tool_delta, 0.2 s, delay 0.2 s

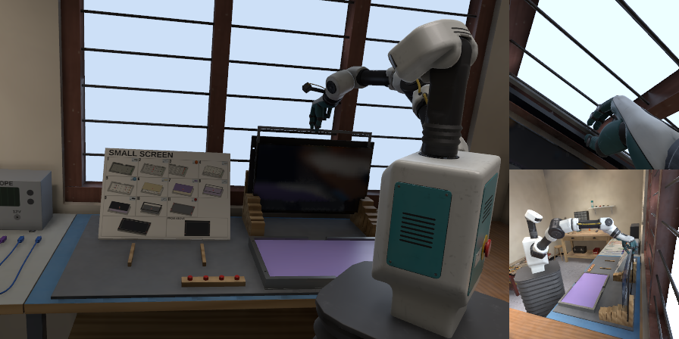R 242 233 1597, -3 98 21, -17 -21 96, 14, tips 15 32 125, 23 61 125, 6 61 125, -10 40 66, -21 39 60. Base. Camera 1433, 2 25 97, 100 -8 0

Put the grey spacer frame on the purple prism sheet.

R500498506500500500498t500503500i500498500m500498500r500500500l500500499 B500500500
